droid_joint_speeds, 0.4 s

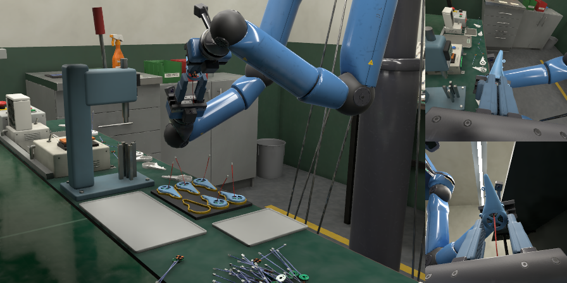R joints -9 11 54 138 -107 70, 438 -15 284, -6 64 77, 100 9 0, 39. L joints -4 2 120 64 -96 123, 438 -7 318, 9 -90 -42, -100 -9 0, 6. Torso joints 718. Base. Camera 740 1178 426, -28 -93 -24, -96 28 1

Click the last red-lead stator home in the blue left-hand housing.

[0.00, 0.00, 0.01, 0.00, 0.00, 0.00, 1.00, 0.01, 0.00, 0.01, 0.01, -0.02, 0.01, 0.91, 0.000, 0.000, 0.000, 0.000]
